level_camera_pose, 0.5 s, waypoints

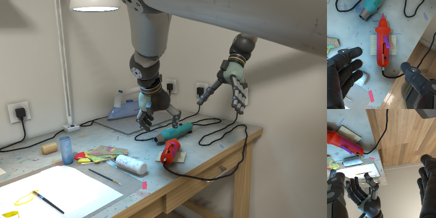R 172 216 817, -45 78 -44, 66 -4 -75, 126, tips 0 -76 145, 23 74 147, 0 74 147, -23 74 147. L -18 262 776, 14 85 51, 96 1 -28, 67, tips 0 43 145, 23 -41 147, 0 -41 146, -23 -41 146. Camera 420, -1 27 96, 100 4 0
R543554454455578456566496425126t500500500i500500500m500500500r500500500 L495565444514585551596501472067t500500500i500500500m500500500r500500500

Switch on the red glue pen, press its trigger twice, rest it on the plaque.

done
